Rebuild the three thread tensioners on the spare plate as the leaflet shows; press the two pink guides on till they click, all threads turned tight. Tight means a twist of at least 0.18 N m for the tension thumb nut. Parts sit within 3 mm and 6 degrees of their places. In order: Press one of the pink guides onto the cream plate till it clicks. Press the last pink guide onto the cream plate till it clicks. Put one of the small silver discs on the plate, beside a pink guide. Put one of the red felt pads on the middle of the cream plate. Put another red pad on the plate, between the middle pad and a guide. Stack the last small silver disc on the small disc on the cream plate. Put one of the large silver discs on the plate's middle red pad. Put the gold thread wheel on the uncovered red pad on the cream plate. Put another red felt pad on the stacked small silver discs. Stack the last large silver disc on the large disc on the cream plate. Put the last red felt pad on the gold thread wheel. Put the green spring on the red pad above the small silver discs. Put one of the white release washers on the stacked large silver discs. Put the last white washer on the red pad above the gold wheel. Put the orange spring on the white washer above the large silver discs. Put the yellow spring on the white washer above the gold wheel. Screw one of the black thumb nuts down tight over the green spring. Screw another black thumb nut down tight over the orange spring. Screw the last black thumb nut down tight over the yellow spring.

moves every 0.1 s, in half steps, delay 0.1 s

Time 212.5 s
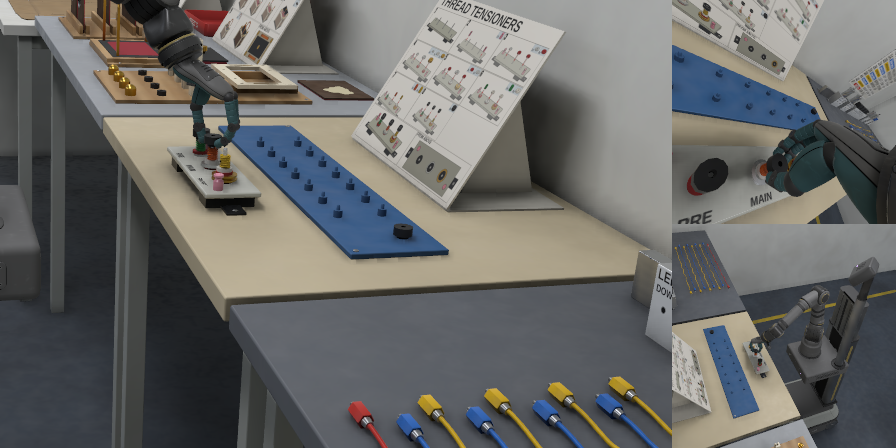C518 R464598650499600501586501449017t513524604i521554605m506553605e382523614

R502496499497630499500
R503494501497630499500m499495498
R503496501499630498500
R503496501500630500500e564566607
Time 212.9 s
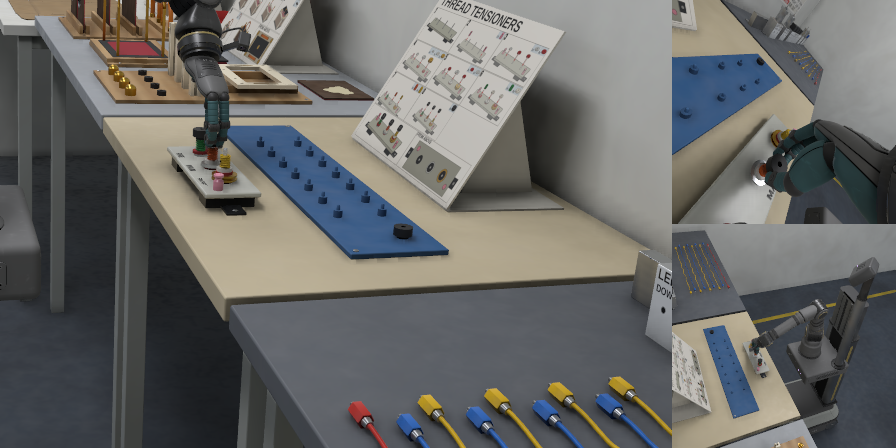C518 R464598650500600500521500402018t513523604i520554605m505553605e387526641

R502496499500628500500
R504498498500624500500e580560545
R502496499500588500500
R502496499501546502500
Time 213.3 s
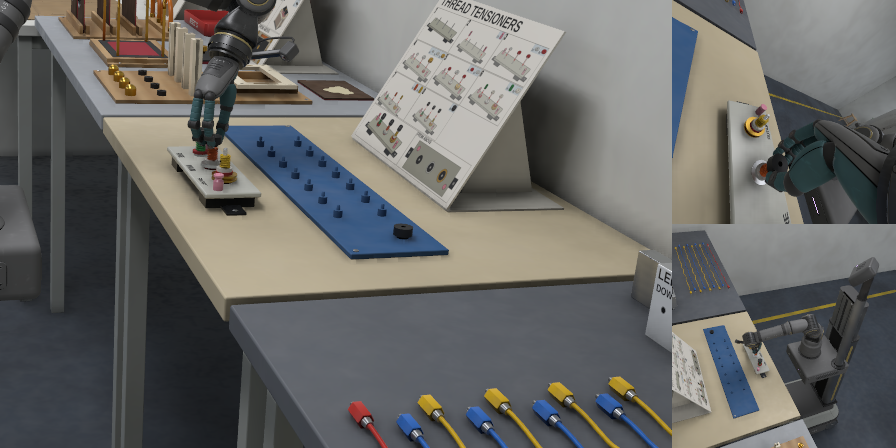C518 R464598650501600500445500417017t513524604i520554605m505553605e399538657

R501496497
R501496497500504500500
hold
hold
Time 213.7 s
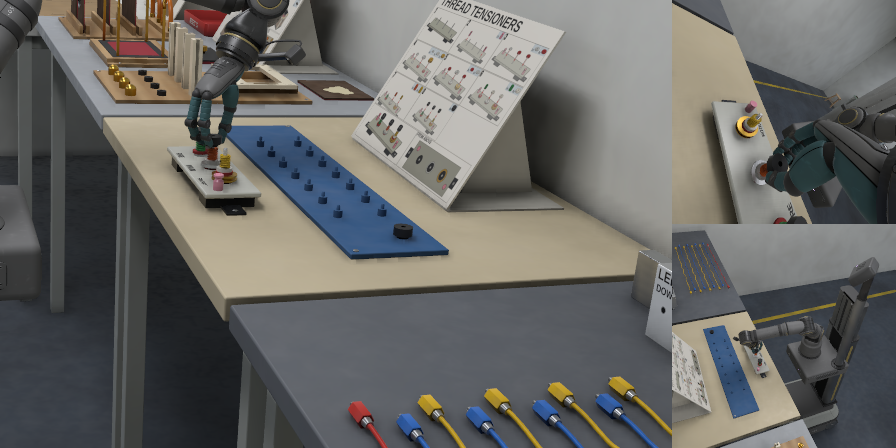C518 R464598651500600500436500424017t513524604i520554605m505553605e403541658

Rt503513496i498492498m500495498
R501496497500490500500t501505499i499497499m500498499
R501498497500452500500t500499500i500501500m500501500
R501498497500410500500t500499500m500501500e443458475
R501498497500382500500t500499500i500502500m500502500
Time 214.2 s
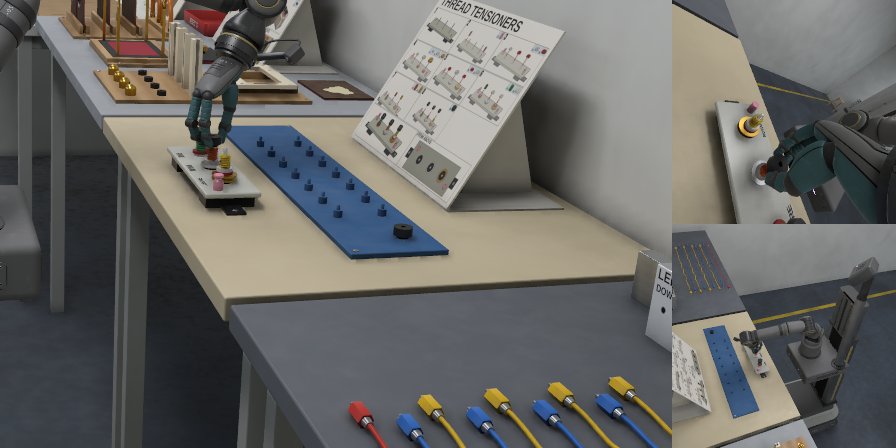C518 R464598650500600500443500418020t513523605i520555605m504554605e401540658

R502498499500374500500t500498500i500502500m500502500e427436424
R502500499500372500500i500502500m500502500
R500500500500370500500
R499500498500370500500
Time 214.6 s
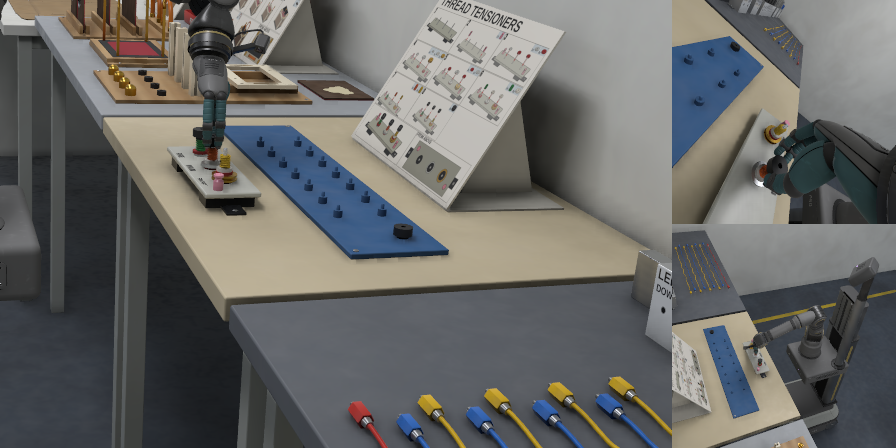C518 R465597650500600500516500401025t513520605i520558605m504557605e388529646

R500502500500370500500e498474309
R500504500500372500500m500501500
R503500501501372497500e506524318
R502498499502372499500m501501500
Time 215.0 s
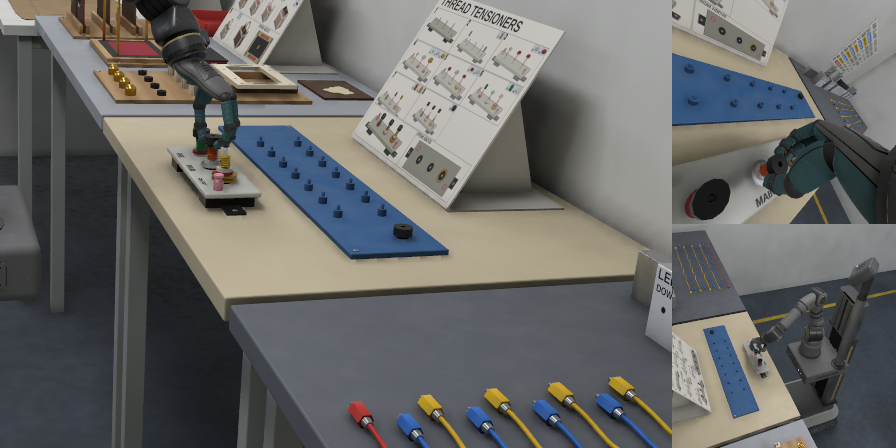C518 R464598650499600500584501446025t513520605i520558605m504558605e386523614

R502496499502372499500
R501498497502374499500
R502500499502374499500
R504500498500372500500
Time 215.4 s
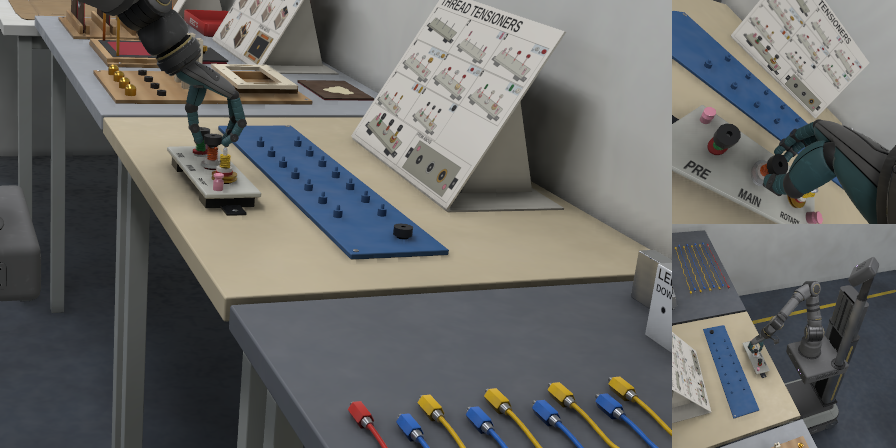C518 R464597650500600500597500524026t513520605i520558605m505558605e389534584

R504500498500370500500
R502502499500370500500
R500502500500370500500
R501502502500370500500
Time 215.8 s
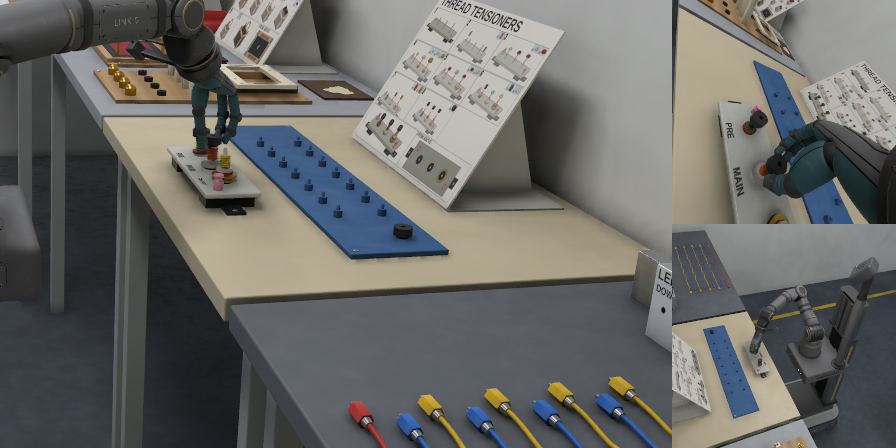C518 R464597650500600500549500587026t513520605i520558605m505559605e404559567

R503500501500370500500e604572549
R503500501500372500500
R500498500500372500500
R500498500497370499500
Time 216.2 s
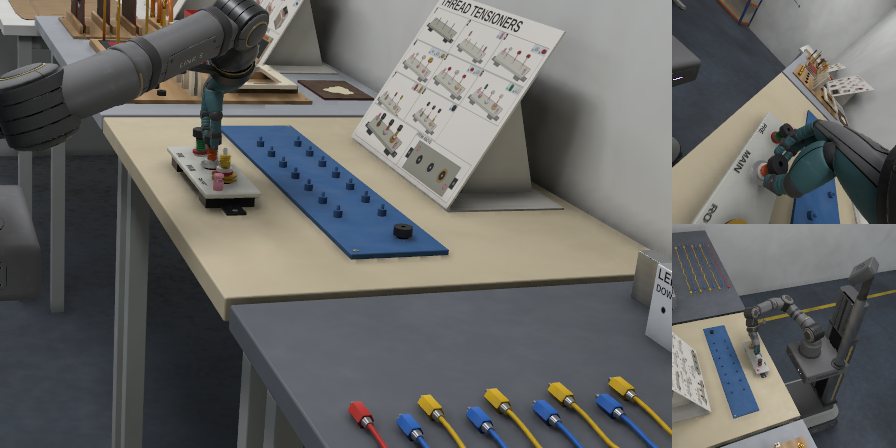C518 R465598650500600501470499595026t513520605i520558605m505559605e423574573

R500498500497370499500e560468600
R500498500497372499500e537434598
R500496500499380498500t500503500i500497500m500497500e511402595
R502492499499418498500t500506500i500494500m500495500e494412570
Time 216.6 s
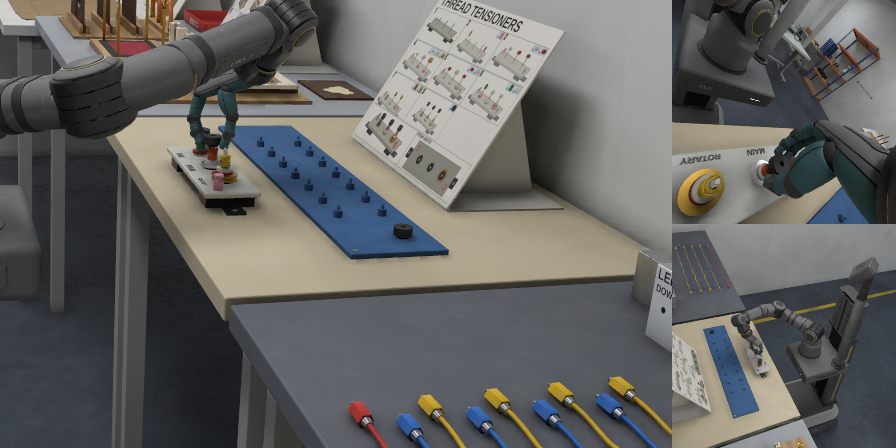C518 R464598650499600501409499542026t513520605i520558605m505559605e434571590

R501492497m500495500e490442538
Rt499500500m500495500e490470512
R499496498499506498500t499504499i499497499m500498499
R502498499499544498500t500511497i499495498m500496498
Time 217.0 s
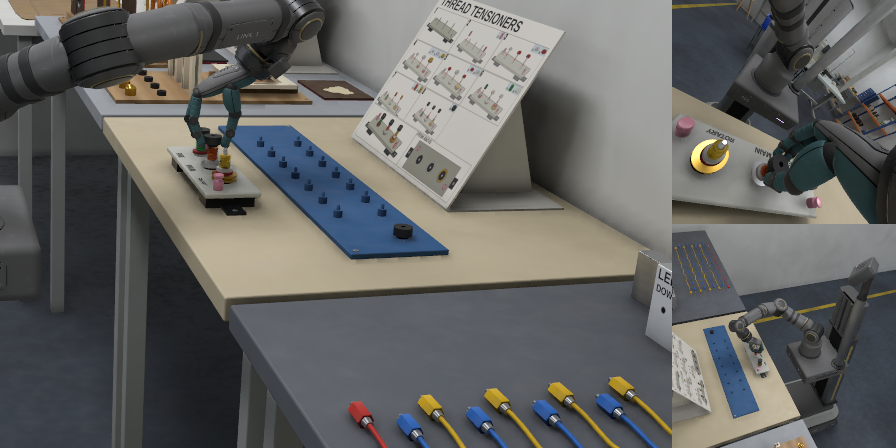C518 R464598650500600500400500508020t513522605i520554606m505555606e433559599

R502498499500586500500t501518494i499492497m500493496
R502496499500616500500t502518494m499492496
R500496500500628500500t502516495
R500496500500630500500i498492498
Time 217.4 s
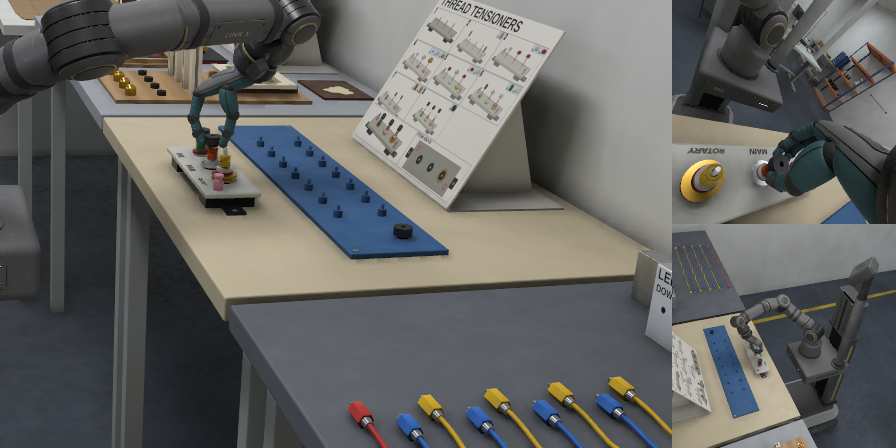C518 R464598650500600500413500548018t513524604i521553605m506555605e428555592

R500496500502630499500
R500494500503630501500
R502494499502630499500
R502494499502630499500
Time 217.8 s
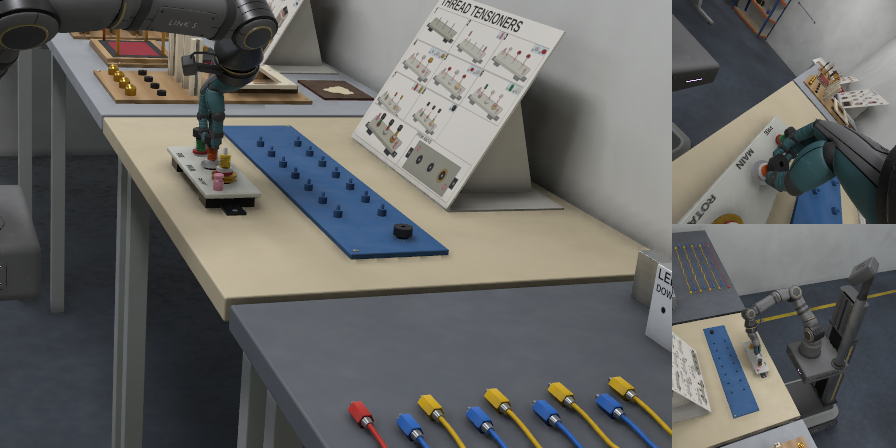C518 R464598650500600500486500599018t513524604i520554606m505555605e404541582

R502494499502630499500
R502494499502626499500e382428582
R502494499500622500500
R502496499500610500500
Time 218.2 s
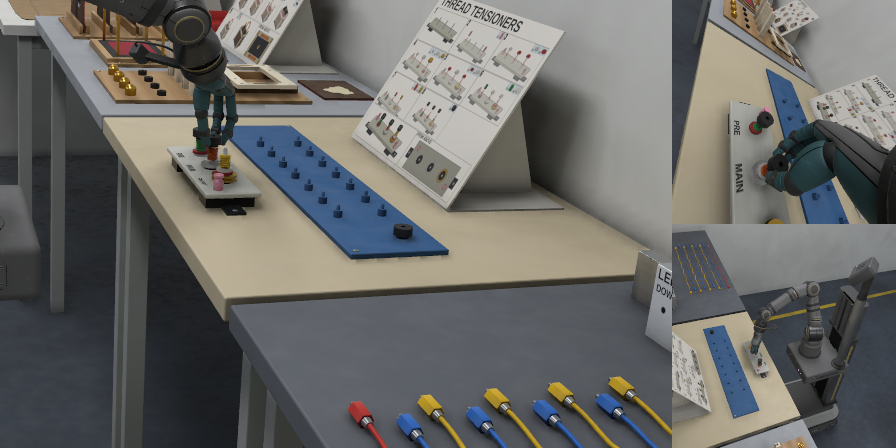C518 R464598650500600500554500584018t513524604i520554606m505555605e386530591

R502498499500596500500
R502498499501584502500
R500498500501584502500
R502498499500590500500
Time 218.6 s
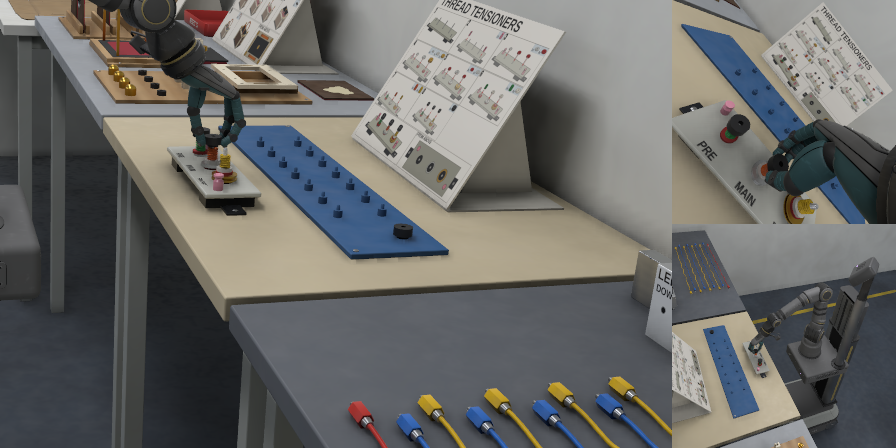C518 R464598650499600500596501529018t513524604i520554606m505555605e375523607

R502496499501598497500
R502496499499610498500e542496544
R502498499500620500500
R502498499500626500500
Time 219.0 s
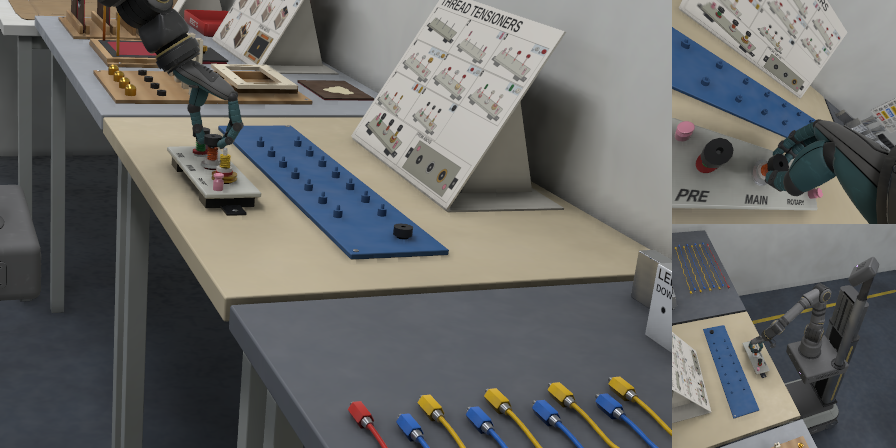C518 R464598650499600500597501476018t513524604i520554606m505555605e379523611

R501498497500628500500e530510639
R501496497497628499500
R501492497497630499500
R502496499499630498500e544560639
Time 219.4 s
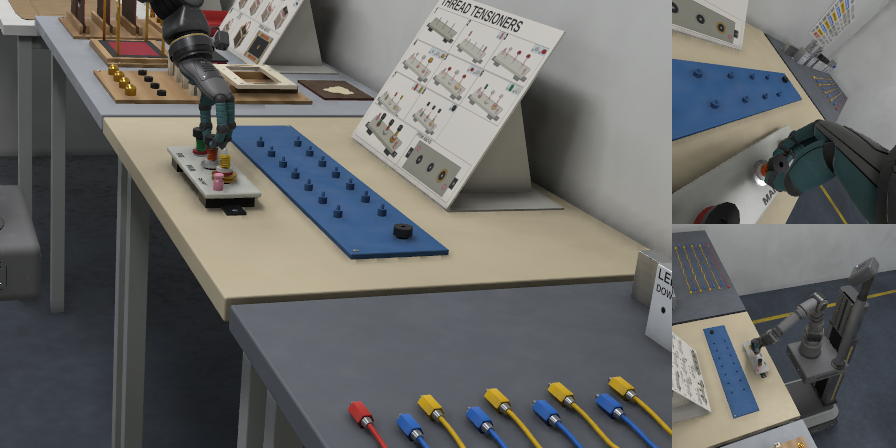C518 R464598650499600500550501413018t514523604i520553605m505554605e386524633

R501496497500628500500
R501496497501628502500e576562569
R499496498501622502500
R499496498501586502500
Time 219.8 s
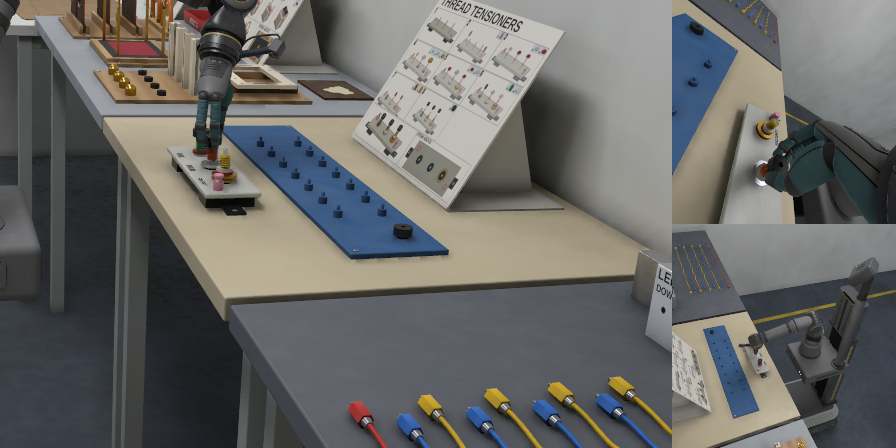C518 R464598650500600500470500405018t513524604i520553606m505554605e396536655

R499496498500544500500
hold
hold
hold
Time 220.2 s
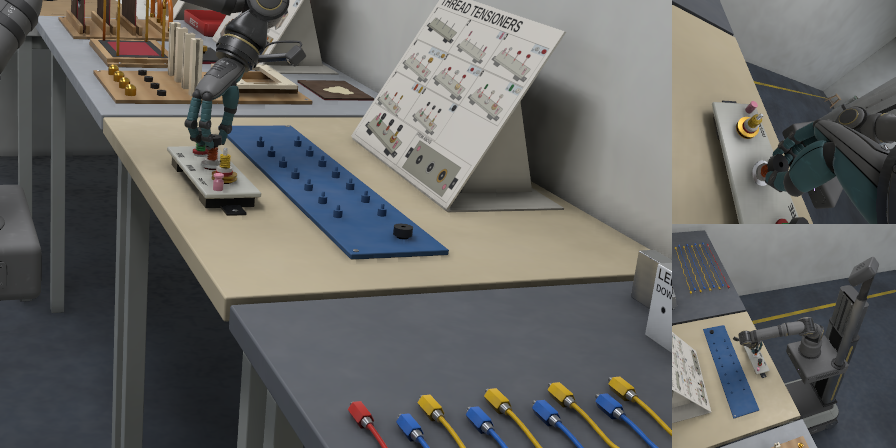C518 R464598650500600499435500424018t513524604i520553606m505554605e403541659

Rt501509498i499495499m500496499
R500496500500490500500t500501500i500499500m500499500
R500496500502454499500t500499500i500501500m500501500e471478487
R499498498502410499500t500499500i500502500m500502500
R499498498500382500500t500498500i500502500e426440449
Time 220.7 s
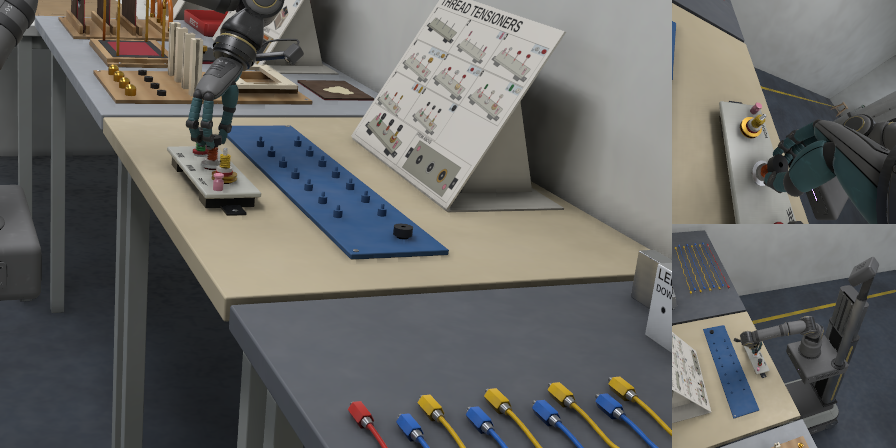C518 R464598650500600500449500414021t514522605i520555606m505556605e401540658

R501498497498372501500t499498500i500502500m500503500
R502500499498370501500m500501500e437436395
R502500499500368500500i500502500
R500500500500370500500
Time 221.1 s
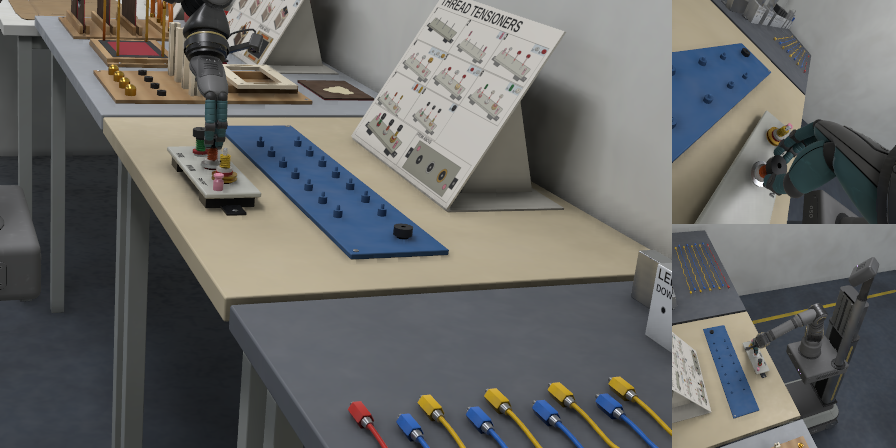C518 R464598650500600500526500403025t513520605i520557606m505558605e388529646

R500502500500370500500e495474313
R501504502500370500500m500501500
R503500501502370499500e506522318
R502498499502372499500m501501500
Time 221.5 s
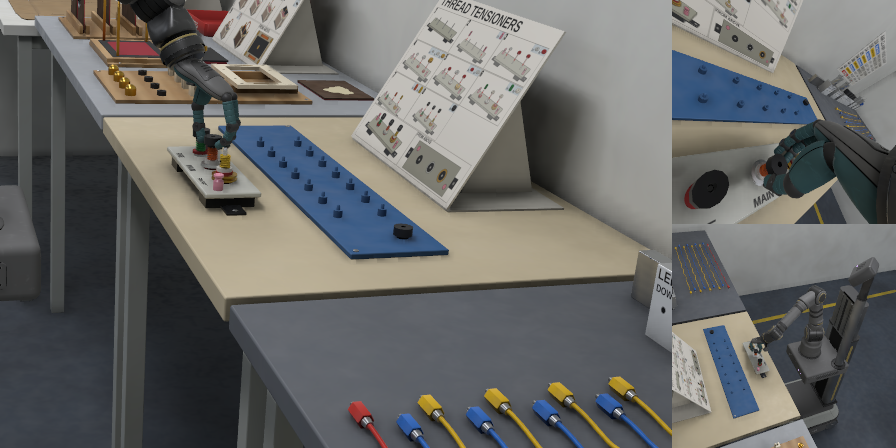C518 R464598650499600500589501454026t513519605i520558606m505558605e386523614

R502498499502374499500
R502500499502372499500
R502500499502372499500
R502500499500372500500t500501500
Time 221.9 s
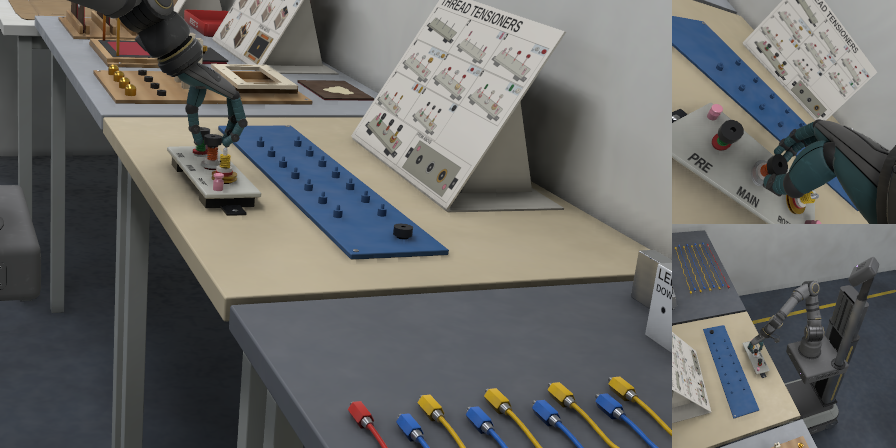C518 R464598650500600500594500534027t513519605i520559606m506559605e389534584

R502500499500372500500
R502502499500370500500
R502502499500370500500
R500502500500370500500e606600521
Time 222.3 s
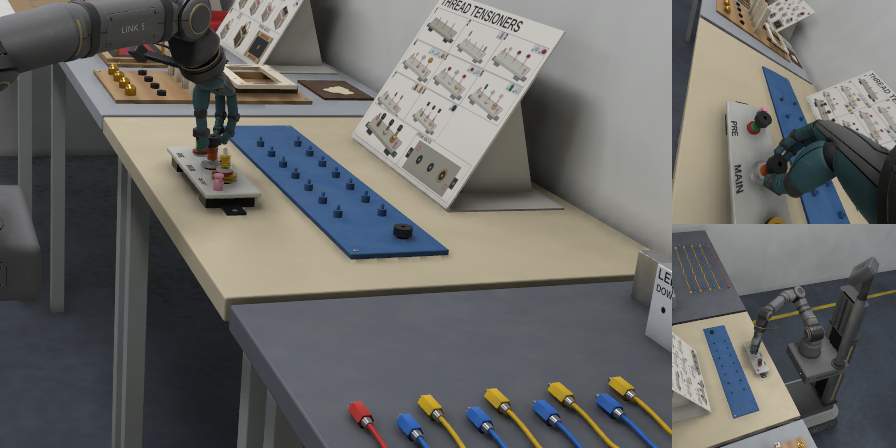C518 R464598650500600500540500592026t513520605i520559606m506559605e404559567

R501500502500370500500
R502500499500370500500
R502498499500372500500e591528585
R500498500499372498500e576504592
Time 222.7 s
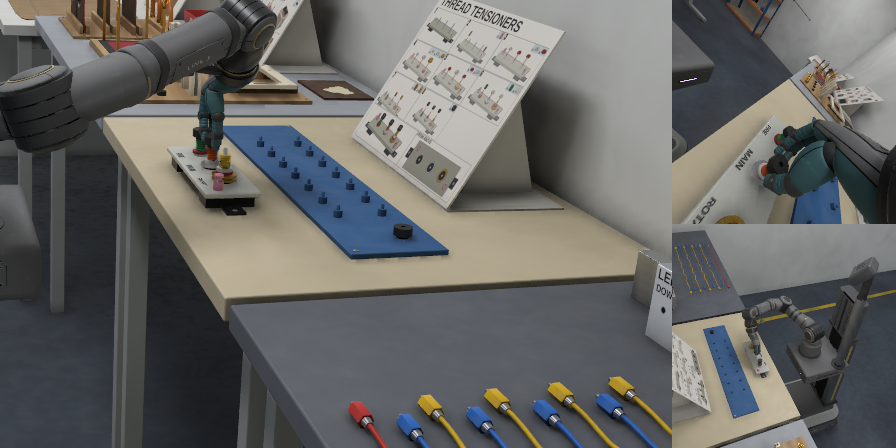C518 R464598650500600501460499592026t513520605i520559606m506559605e422574573

R501498502497372499500e560468600
R500496500497372499500e538432600
R500496500497380499500t500503500i500495500m500497500e515404598
R500494500499418498500t500506500i500492500m500495500e497414571
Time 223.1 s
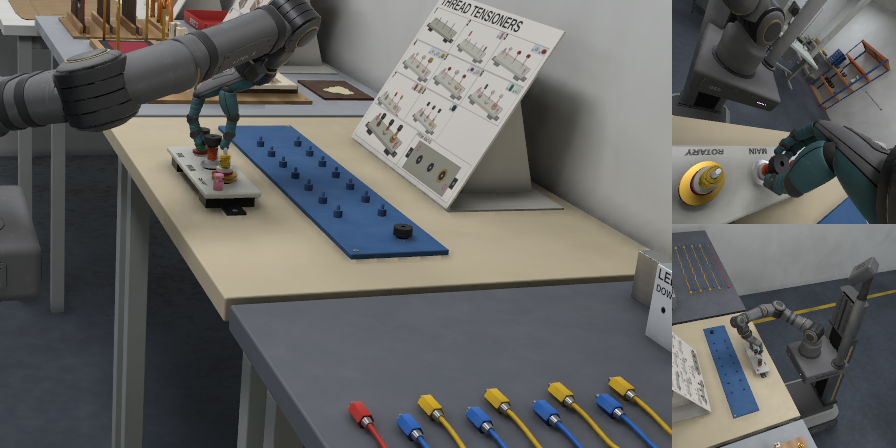C518 R464599650499600501406499534026t513520605i520558606m506559605e434571590

Ri500492499m500495500
R501494497t499500500i499497499m500494500e491470513
R501496497499506498500t499506498i499494498m500498499e490478503
R502496499499542498500t500512497i498492498m500496498
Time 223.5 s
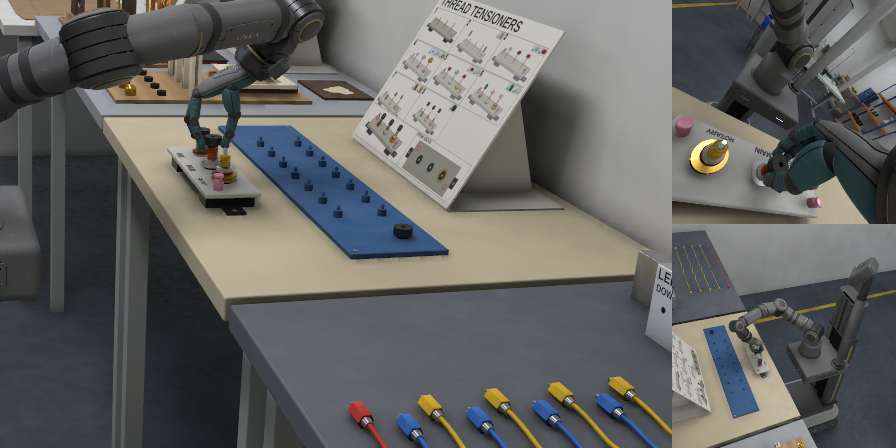C518 R464598650500600500400500508020t513521605i521554606m506555606e434560599

R502496499500586500500t501518494i498489497m499493496
R502496499500616500500t502519494i498488496m499492496
R502496499500628500500t503518494
R500496500500630500500t503517495
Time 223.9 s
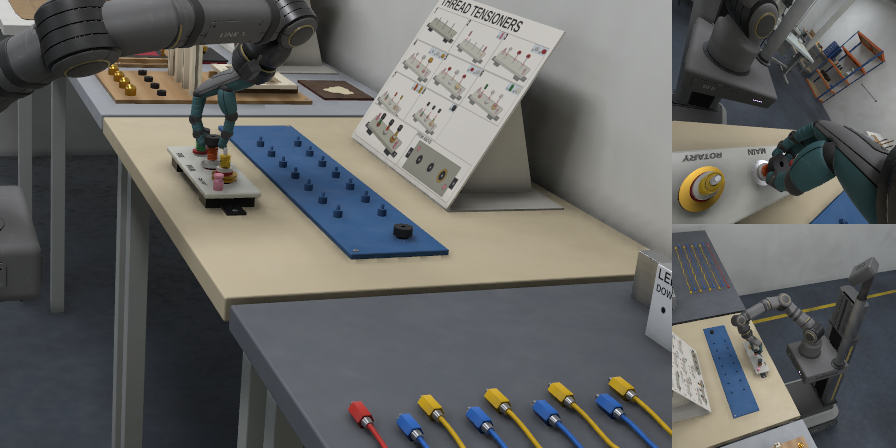C518 R464598650500600500418500557017t512524604i521553606m505554605e428555592

R500494500502632499500
R502494499502630499500e382434464
R502494499502630499500
R502494499503630501500
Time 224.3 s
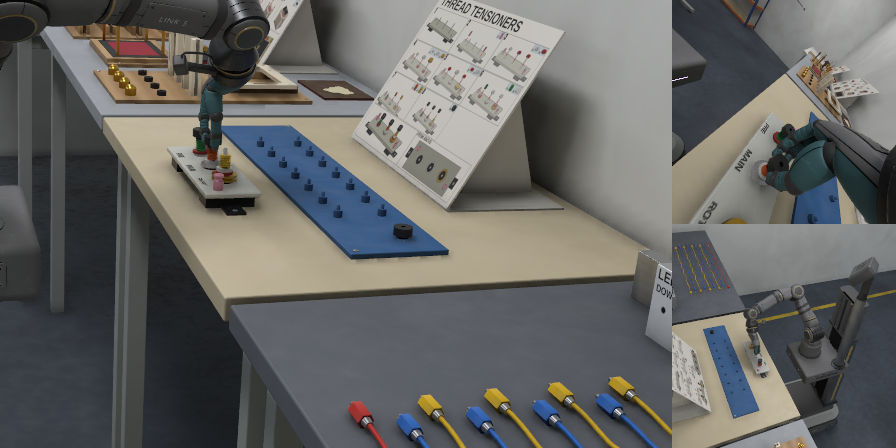C518 R464598650500600499486501599017t512524605i522553606m505554605e409544582

R502494499503630501500e374422556
R502494499502626499500
R502494499500622500500e397440598
R502496499500610500500
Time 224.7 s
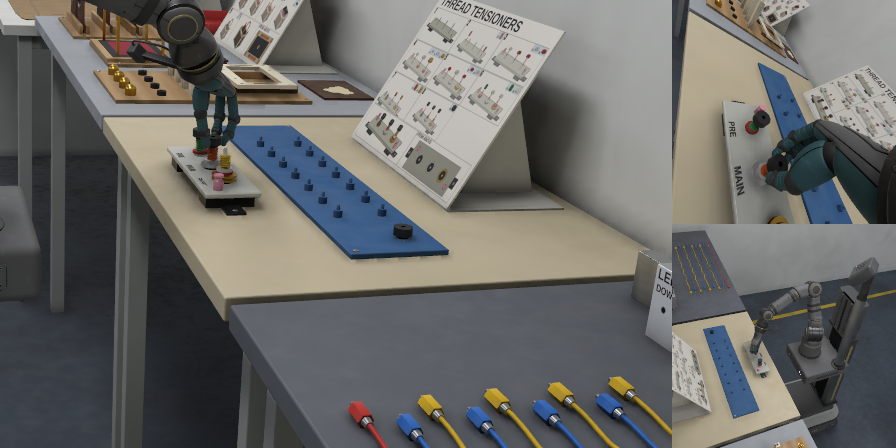C518 R464598650500600500562500579017t513524605i522553606m505554605e387530590

R502498499500596500500
R500498500501584502500
R500498500501584502500
R500496500500590500500
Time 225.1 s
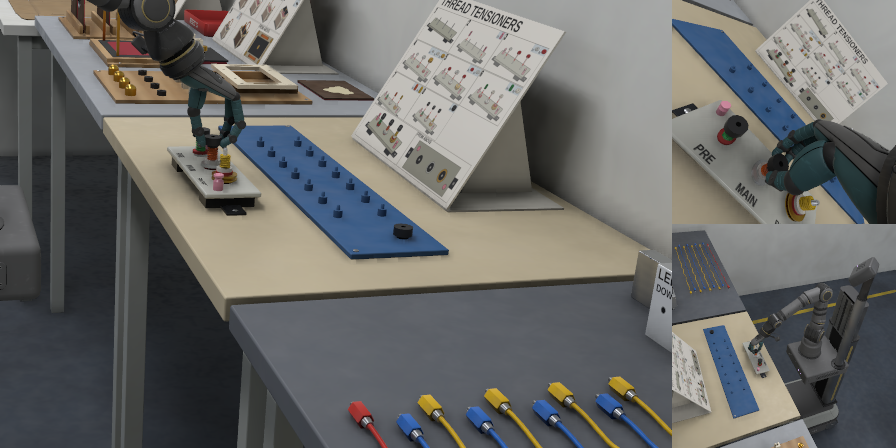C518 R464598650499600500596501529017t513524605i522553606m505554605e375524606

R502496499499598498500
R502496499499610498500e542494544
R502496499500620500500
R502498499500626500500
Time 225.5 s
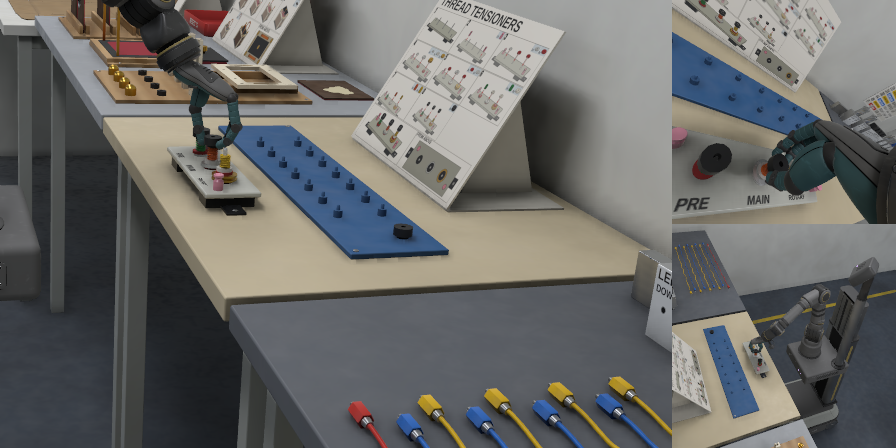C518 R464598650499600500594501466017t513524605i522553606m505554605e379523611

R501498497500630500500t504518494i497488496e530510639
R501496497499630498500
R500492500499628498500m501495498
R500494500499628498500
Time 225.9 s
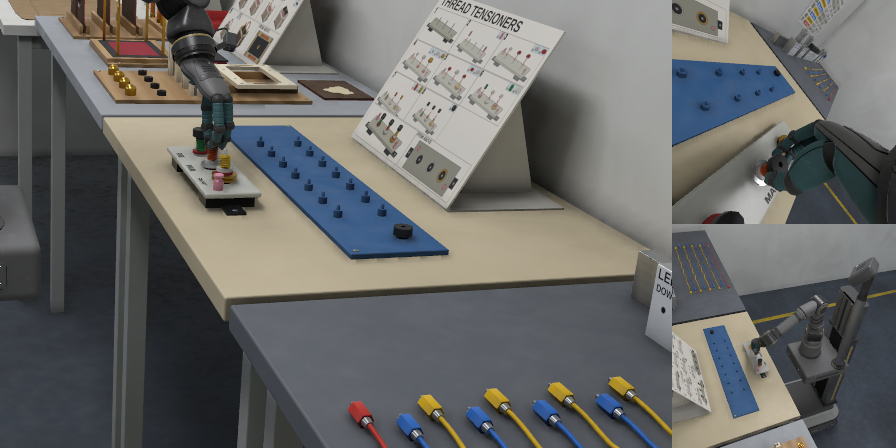C518 R464598650500600500540500408017t513523605i522553606m505553604e386524634

R502496499500628500500
R502496499501628502500e576568578
R502496499503624501500
R502496499503588501500
